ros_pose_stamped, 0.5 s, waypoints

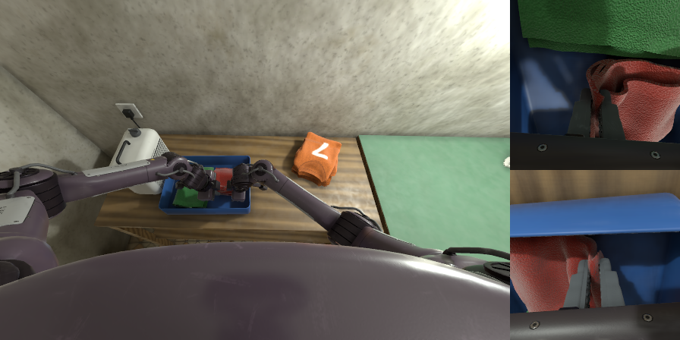R 442 81 31, 16 20 -97, -99 2 -16, 10. L 444 162 32, 16 -21 -97, 99 -1 17, 7. Base. Head 0 60. Camera 122 2 780, 50 0 -87, 0 -100 0
right_pose: {position: {x: 0.4416, y: 0.0815, z: 0.0309}, orientation: {x: -0.701, y: 0.702, z: 0.015, w: 0.127}}
right_gripper: {position: 0.0096}
left_pose: {position: {x: 0.4441, y: 0.1615, z: 0.0316}, orientation: {x: 0.711, y: 0.691, z: -0.014, w: 0.131}}
left_gripper: {position: 0.0074}
base: {forward: 0.0000, left: 0.0000, turn_left: 0.000}
head: {pan: -0.001, tilt: 1.048}

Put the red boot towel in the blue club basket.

right_pose: {position: {x: 0.4319, y: 0.0809, z: 0.0227}, orientation: {x: -0.704, y: 0.701, z: 0.025, w: 0.112}}
right_gripper: {position: 0.0056}
left_pose: {position: {x: 0.4349, y: 0.1624, z: 0.0244}, orientation: {x: 0.711, y: 0.694, z: -0.024, w: 0.115}}
left_gripper: {position: 0.0044}
head: {pan: 0.000, tilt: 1.047}
